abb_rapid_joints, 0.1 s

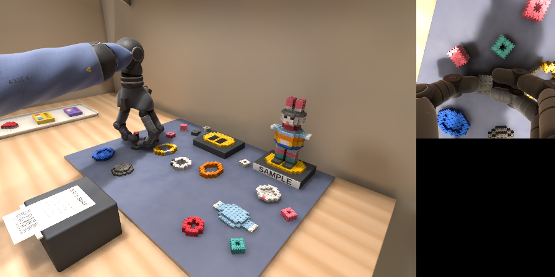R joints 17 -3 -20 81 15 -99 74, 765 -40 21, -1 -1 -100, 37 -93 0, 15, tips 0 -20 159, 15 18 160, -15 18 160. Torso joints 926. Base. Camera 417 -638 356, 67 60 -43, 68 -74 2
MoveAbsJ [17.3,-3.3,-19.6,81.1,14.6,-99.3,73.6], vmax, fine, tool0;
g_MoveTo 14.9;
Set_thumb [0.0,-19.6,158.6];
Set_index [15.2,17.8,160.0];
Set_middle [-15.2,17.9,160.0];
Set_torso [926.2];
Set_base [0.0,0.0,0.0];

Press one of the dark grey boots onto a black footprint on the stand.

MoveAbsJ [17.8,-3.1,-19.4,81.9,14.9,-100.6,73.8], vmax, fine, tool0;
g_MoveTo 0.0;
Set_thumb [0.0,-13.0,155.1];
Set_index [15.2,12.4,157.6];
Set_middle [-15.2,12.4,157.6];
Set_base [0.0,0.1,0.0];
